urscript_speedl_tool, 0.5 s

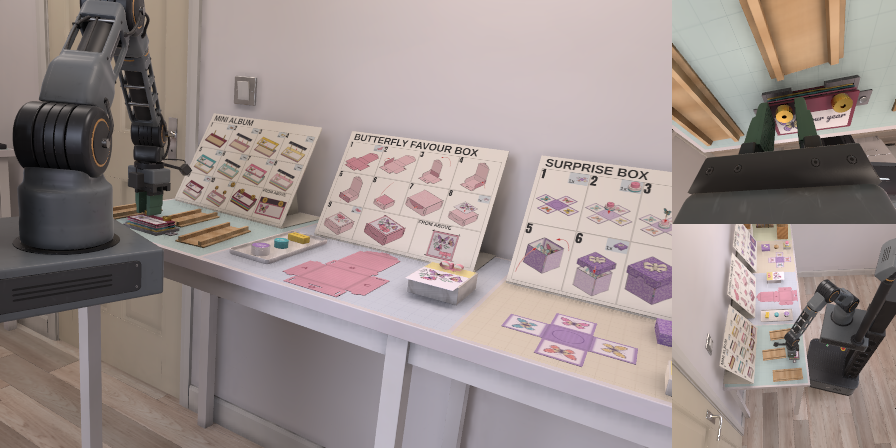R -438 315 1303, 0 100 0, 84 -1 -54, 27. Camera 356, 2 23 97, 100 -9 0

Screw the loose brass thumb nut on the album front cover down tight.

speedl(in_tool([0.000, 0.000, 0.001, 0.00, 0.00, -0.65]), a=5)
rq_move(181)
